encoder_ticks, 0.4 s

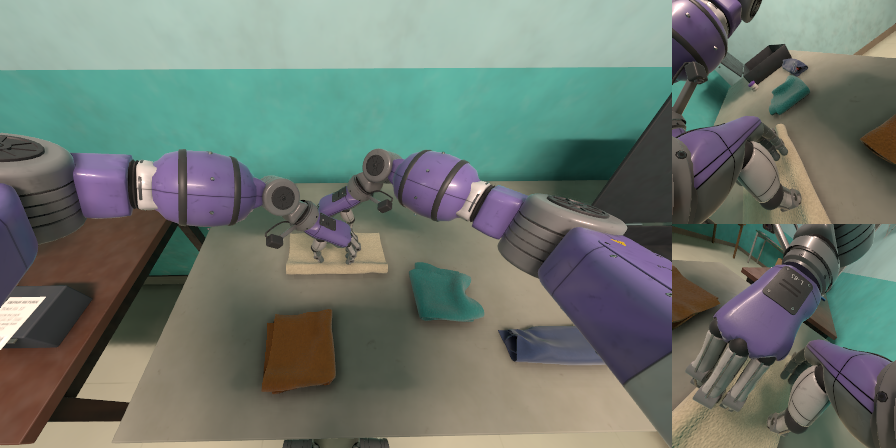R joints 92 22 -80 67 100 -59 -56, 546 7 50, 0 1 -100, 0 100 1, 52, tips 15 13 124, 21 80 125, 4 81 125, -13 81 122. L joints 110 32 -113 95 111 -33 -44, 460 3 50, 0 -1 -100, 0 100 -1, 52, tips 15 -13 124, 21 -80 125, 4 -80 125, -12 -81 122. Torso joints 439. Base. Head 0 49. Camera 161 0 519, 66 0 -75, 0 -100 0
3094,2295,1141,2814,3186,1382,1415,52,15,13,124,21,80,125,4,81,125,-13,81,122,3305,2409,760,3127,3311,1675,1552,52,15,-13,124,21,-80,125,4,-80,125,-12,-81,122,439,0,0,2048,2049,2603

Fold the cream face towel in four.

3066,2273,1143,2774,3179,1397,1385,53,15,13,124,21,81,125,4,81,125,-13,80,122,3266,2402,764,3099,3302,1686,1529,52,15,-13,124,21,-80,125,4,-80,125,-12,-80,122,439,0,0,2048,2049,2603
